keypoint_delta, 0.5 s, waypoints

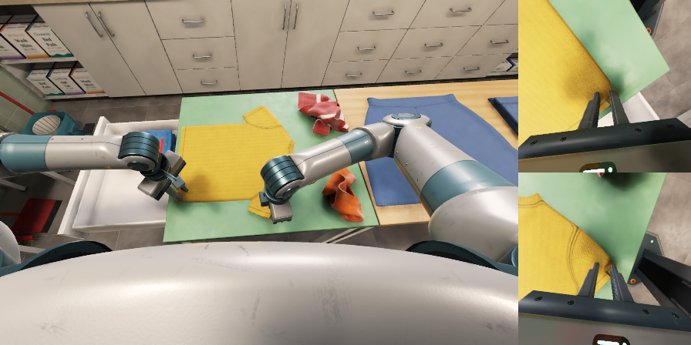R 48 633 179, 0 100 0, 18 0 -98, 27. L -262 633 242, 0 100 1, -44 0 -90, 23. Base. Head 0 63. Camera 1468, 0 89 45, 100 0 0

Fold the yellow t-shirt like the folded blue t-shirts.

R498503508503499488498499514 L502503506505500510496500491
